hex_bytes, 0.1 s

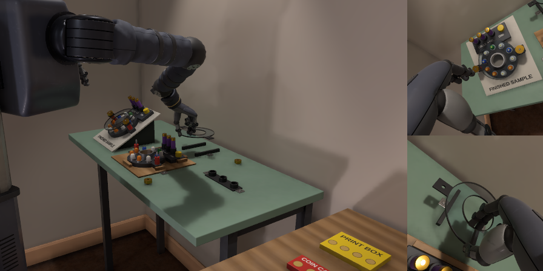R -71 433 1480, 0 100 0, 82 0 57, 28, tips 15 25 124, 23 68 125, 6 68 126, -9 40 59, -21 39 54. L -518 253 1527, 0 100 0, -66 1 -75, 96, tips 15 12 123, 21 -106 124, 4 -106 125, -13 -107 122, -28 -104 102. Base. Camera 526, 0 29 96, 100 -1 0

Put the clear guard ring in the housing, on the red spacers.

8017097A4800800800DBB80080080080880C7FE8008008008008008007FC80A7F2800800800800800800000800800800800800800800800800800800800800800800800800800
